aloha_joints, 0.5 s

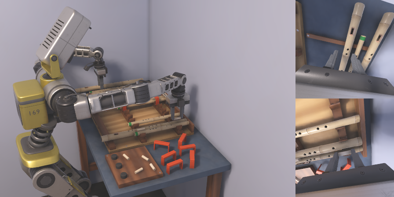R joints 96 12 -109 40 -73 83 -58, 609 -157 100, 0 0 -100, 100 -10 0, 39. L joints 103 77 -108 105 -88 84 -159, 399 395 93, 1 -1 -100, 10 100 -1, 42. Torso joints 363. Base. Camera -226 -1457 988, 41 79 -45, 89 -46 0
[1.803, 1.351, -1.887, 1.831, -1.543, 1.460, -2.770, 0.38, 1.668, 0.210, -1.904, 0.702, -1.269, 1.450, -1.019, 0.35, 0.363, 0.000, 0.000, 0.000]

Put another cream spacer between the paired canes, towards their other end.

[1.762, 1.367, -1.904, 1.809, -1.570, 1.417, -2.807, 0.38, 1.664, 0.204, -1.904, 0.689, -1.271, 1.447, -1.023, 0.30, 0.363, 0.000, 0.000, 0.000]
